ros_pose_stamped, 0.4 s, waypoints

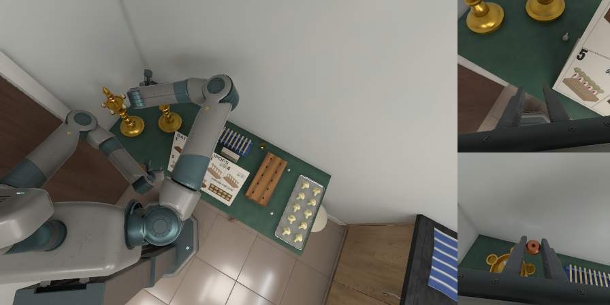R 710 -202 351, 69 -33 -65, -44 -90 0, 31. L 370 -88 86, 50 4 -87, 8 -100 0, 39. Base. Camera 51 -370 1227, 33 -10 -94, -6 -99 9
right_pose: {position: {x: 0.7096, y: -0.2025, z: 0.3511}, orientation: {x: 0.884, y: -0.202, z: 0.410, w: 0.095}}
right_gripper: {position: 0.0307}
left_pose: {position: {x: 0.3704, y: -0.0876, z: 0.0862}, orientation: {x: -0.965, y: -0.037, z: -0.258, w: 0.010}}
left_gripper: {position: 0.0386}
base: {forward: 0.0000, left: 0.0000, turn_left: 0.000}

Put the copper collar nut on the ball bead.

right_pose: {position: {x: 0.6967, y: -0.1394, z: 0.3782}, orientation: {x: 0.865, y: -0.274, z: 0.401, w: 0.129}}
right_gripper: {position: 0.0000}
left_pose: {position: {x: 0.3702, y: -0.0872, z: 0.0865}, orientation: {x: -0.965, y: -0.037, z: -0.258, w: 0.009}}
